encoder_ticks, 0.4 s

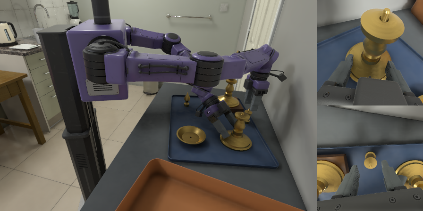R joints 88 15 89 49 -57 -106 -108, 651 -132 948, 0 0 -100, -8 -100 0, 49. L joints 83 -1 68 77 31 26 -126, 527 -228 890, 43 -69 -58, -85 -52 0, 72. Torso joints 770. Base. Camera 158 -784 1351, 12 86 -50, 99 -13 1
3045,2218,3060,2600,1396,847,817,49,2992,2038,2827,2925,2402,2346,611,72,770,0,0,2048

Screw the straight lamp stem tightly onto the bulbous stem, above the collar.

2977,2200,3071,2562,1323,914,769,49,2993,2033,2820,2917,2415,2342,606,72,769,0,0,2048
